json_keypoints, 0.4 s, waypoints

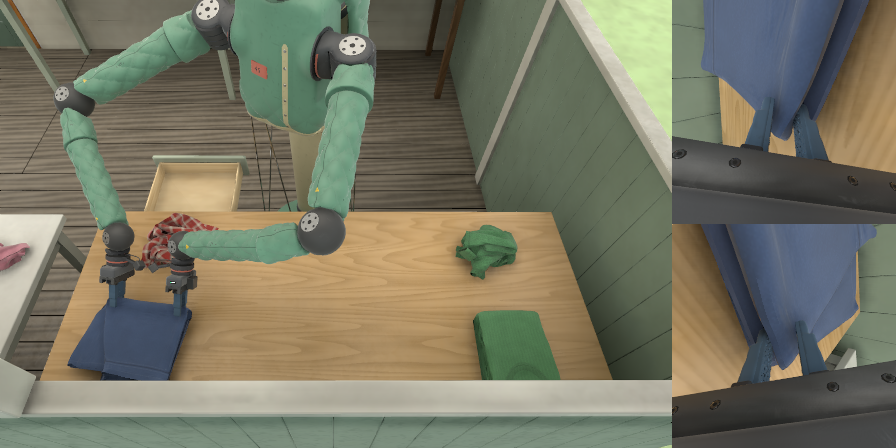R 890 -188 873, 68 22 -69, 66 21 72, 26. L 828 10 875, 69 22 -69, -66 -21 -73, 22. Base. Camera 1103 679 2116, -52 -25 -82, -44 90 1
{"right": {"points": [807.9, -214.9, 956.8, 874.8, -193.0, 856.9, 905.3, -183.4, 890.0]}, "left": {"points": [745.2, -17.3, 957.2, 814.0, 5.2, 859.2, 841.8, 14.0, 889.9]}, "base": [0.0, 0.0, 0.000]}

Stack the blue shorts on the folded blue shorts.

{"right": {"points": [794.0, -218.8, 963.0, 859.8, -197.2, 862.0, 892.3, -187.0, 897.2]}, "left": {"points": [730.6, -21.9, 963.4, 796.4, -0.4, 862.4, 828.9, 10.0, 897.7]}, "base": [0.0, -0.1, 0.000]}
